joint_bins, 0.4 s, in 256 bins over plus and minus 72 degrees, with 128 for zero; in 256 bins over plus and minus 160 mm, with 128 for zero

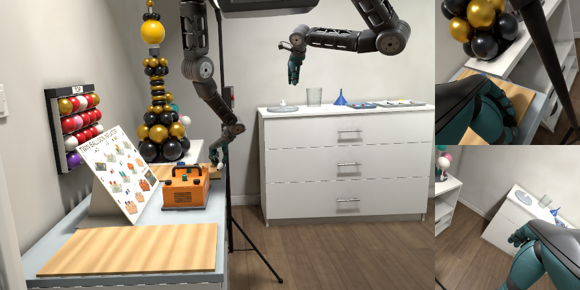R joints 5 43 -47 134 0 -83 61, 370 -139 394, 0 0 -100, 100 -1 0, 96, tips 15 -12 123, 21 106 124, 4 106 125, -13 107 122. L joints 7 6 -43 46 -31 -61 122, 367 218 26, -1 1 -100, -48 -88 0, 17, tips 15 -27 124, 24 -58 125, 6 -61 125, -10 -40 61. Torso joints 646. Base. Camera -1239 100 476, 97 7 -22, 6 -100 -6

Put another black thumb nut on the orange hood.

128 128 128 128 128 128 128 255 128 128 128 128 128 128 128 128 128 128 128 128 125 131 129 138 129 123 124 5 128 127 128 127 130 127 128 129 128 128 128 126 128 128 128 128
